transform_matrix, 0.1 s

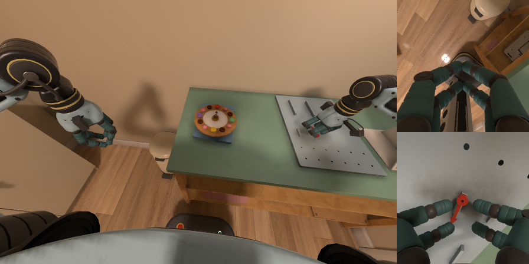R 504 -425 20, 8 3 -100, -35 94 0, 24, tips 19 -20 109, 19 20 109, -19 20 109, -19 -20 109. L 323 315 122, 0 -1 -100, 64 -77 1, 0, tips 18 5 130, 19 -8 130, -19 -7 130, -19 6 130. Base. Camera 127 8 454, 60 6 -80, 11 -99 0
right matrix: -0.934 -0.347 0.081 0.504 -0.346 0.938 0.032 -0.425 -0.087 0.002 -0.996 0.020; gripper: 0.024; thumb: 0.019 -0.020 0.109; index: 0.019 0.020 0.109; middle: -0.019 0.020 0.109; ring: -0.019 -0.020 0.109
left matrix: 0.768 0.640 0.001 0.323 0.640 -0.768 -0.006 0.315 -0.003 0.006 -1.000 0.122; gripper: 0.000; thumb: 0.018 0.005 0.130; index: 0.019 -0.008 0.130; middle: -0.019 -0.007 0.130; ring: -0.019 0.006 0.130
base: 0.000 0.000 0.000

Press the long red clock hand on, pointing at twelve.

right matrix: -0.934 -0.347 0.081 0.504 -0.346 0.938 0.032 -0.425 -0.087 0.002 -0.996 0.016
left matrix: 0.768 0.640 0.001 0.323 0.640 -0.768 -0.007 0.315 -0.004 0.006 -1.000 0.122; thumb: 0.018 0.004 0.130; index: 0.019 -0.004 0.129; middle: -0.019 -0.003 0.128; ring: -0.019 0.003 0.128
base: 0.000 0.000 -0.001
